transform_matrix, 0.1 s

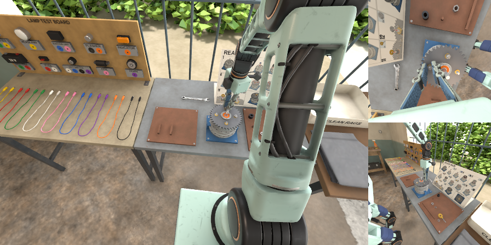R 516 -11 135, 0 0 -100, -90 -43 0, 15. Base. Camera -8 143 711, 57 6 -82, 11 -99 0
matrix: 0.434 -0.901 0.000 0.516 -0.901 -0.434 0.003 -0.011 -0.003 -0.002 -1.000 0.135; gripper: 0.015
base: 0.000 0.000 0.000

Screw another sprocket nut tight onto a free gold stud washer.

matrix: 0.528 -0.849 0.001 0.512 -0.849 -0.528 0.003 -0.026 -0.003 -0.002 -1.000 0.160; gripper: 0.023
